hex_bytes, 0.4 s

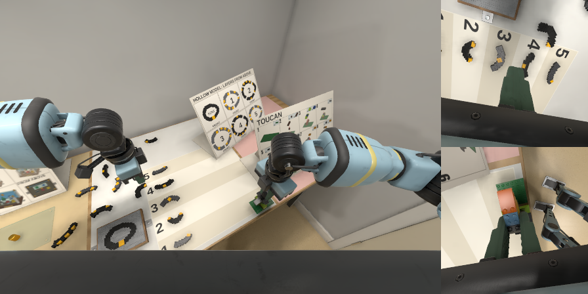R 151 483 231, -1 100 0, 49 0 -87, 16. L -252 432 253, -1 100 1, -52 -1 85, 0. Base. Head 0 48. Camera 594, 0 74 67, 100 0 0

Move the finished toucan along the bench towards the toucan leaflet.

C03806849800800800FFF800800800800800800FFF800800800800800
